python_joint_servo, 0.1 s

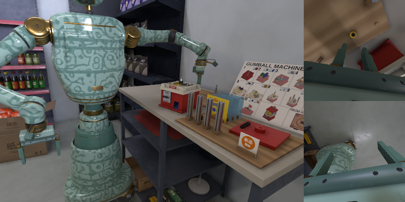R joints 33 54 -64 105 73 -85 74, 359 -293 706, 0 0 -100, 0 -100 0, 110. L joints 49 98 -59 98 118 -85 -112, 342 576 928, 0 0 -100, 66 -75 0, 36. Torso joints 323. Base. Camera 1113 -237 1143, -82 50 -29, 52 86 3
right.servo_j([0.584, 0.949, -1.121, 1.830, 1.277, -1.479, 1.283])
right.gripper.move(0.110)
left.servo_j([0.854, 1.704, -1.034, 1.710, 2.067, -1.490, -1.960])
left.gripper.move(0.036)
torso.move(0.323)
base.move(0.000, 0.000, 0.000)

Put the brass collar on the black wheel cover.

left.servo_j([0.812, 1.644, -1.066, 1.635, 1.998, -1.402, -1.834])
